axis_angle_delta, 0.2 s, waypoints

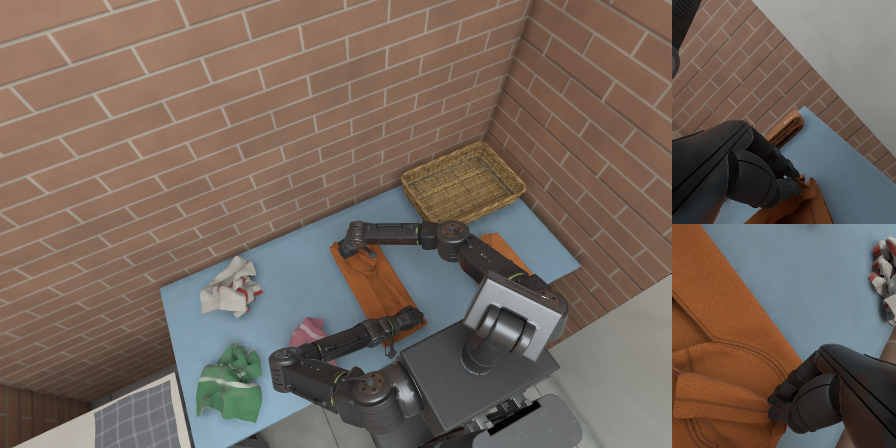R 596 17 64, 29 -49 -82, 8 87 -49, 0, tips 12 34 104, 19 42 105, 3 41 106, -10 38 102, -23 39 92. L 270 -61 36, 0 -52 -85, 0 85 -52, 0, tips 13 -33 105, 18 -44 106, 3 -41 107, -11 -39 102, -24 -40 92. Base. Camera -11 277 1328, 50 -17 -85, -42 -90 -7

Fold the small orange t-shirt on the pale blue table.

right position: -0.1 1.7 -3.3; rotation: -0.96 -0.22 0.18 6.4; thumb: 0.7 3.9 -2.6; index: -0.4 -2.4 -1.4; middle: 0.2 -1.3 -0.8; ring: 0.0 0.1 0.0
left position: 0.0 0.1 -1.2; rotation: -0.95 0.31 0.00 1.9; thumb: 0.6 -4.0 -2.6; index: -0.3 2.5 -1.3; middle: 0.1 1.3 -0.8; ring: 0.0 -0.1 0.0; little: 0.0 -0.1 0.0
base: 0.0 0.0 0.0
